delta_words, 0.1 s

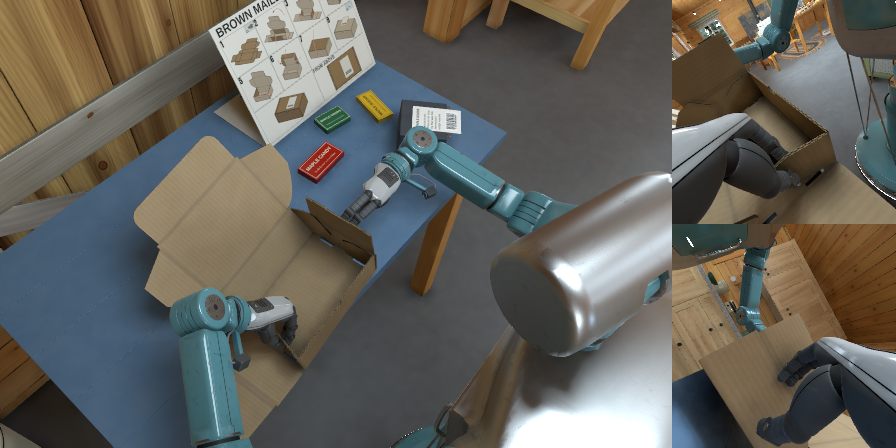R 53 898 621, -64 63 -44, -26 -72 -65, 53, tips 15 12 124, 20 76 125, 4 82 125. L -65 968 410, 18 97 -14, -71 3 -71, 0, tips 15 -39 124, 20 -50 124, 5 -52 125. Base. Camera 1823, 3 82 57, 100 -3 0

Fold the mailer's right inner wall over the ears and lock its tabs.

R left 8 down 6 near 9 tipaway 7 cw 2 tipright 2 open 4t500500500i501509500m500500500 L down 5 tipaway 0t504469486i499515492m500510496 B500500500
